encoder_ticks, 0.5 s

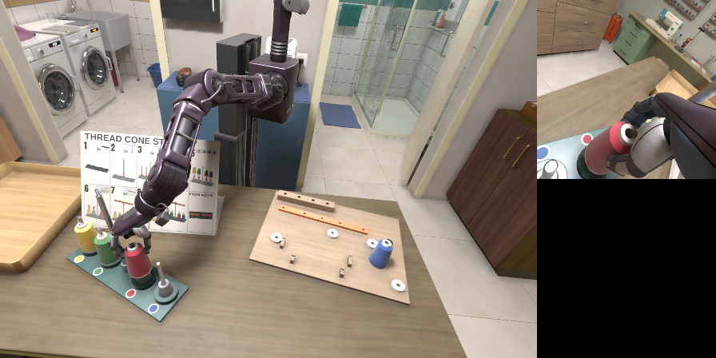R joints 36 115 -98 57 -75 51 -80, -17 -749 975, 9 -11 -99, -85 -52 -2, 35, tips 13 15 105, 20 63 105, 5 62 105, -9 36 47, -18 35 43. Torso joints 646. Base. Camera 372 -1036 1516, -23 76 -61, 94 34 7
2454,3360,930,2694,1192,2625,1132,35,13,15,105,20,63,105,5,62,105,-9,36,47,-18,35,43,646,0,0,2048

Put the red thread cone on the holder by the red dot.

2471,3315,865,2685,1199,2576,1164,20,14,34,101,19,53,103,5,53,103,-9,36,47,-18,34,43,646,0,0,2048
